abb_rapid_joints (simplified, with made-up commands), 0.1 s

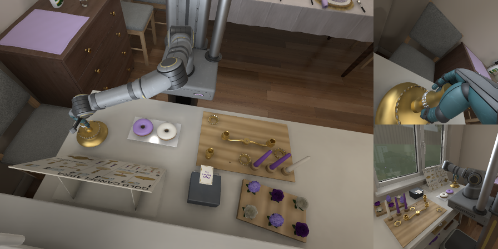R joints -11 77 -73 85 44 51 58, 418 -358 886, 1 1 -100, -41 -91 -1, 42, tips 12 12 105, 17 67 106, 3 66 106. Torso joints 576. Base. Camera 775 109 1597, -52 -3 -86, -15 99 5
MoveAbsJ [-10.8,77.1,-73.5,85.5,44.1,51.3,57.8], v10, fine, tool0;
g_MoveTo 41.6;
Set_thumb [11.5,12.2,104.6];
Set_index [17.3,66.5,105.5];
Set_middle [2.9,66.4,105.5];
Set_torso [576.4];
Set_base [0.0,0.0,0.0];

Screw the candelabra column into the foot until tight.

MoveAbsJ [-8.8,60.2,-61.3,99.8,47.0,24.7,20.5], v800, fine, tool0;
g_MoveTo 42.9;
Set_thumb [12.6,11.7,104.6];
Set_index [17.3,67.1,105.5];
Set_middle [2.9,67.0,105.5];
Set_base [-0.1,0.1,0.0];
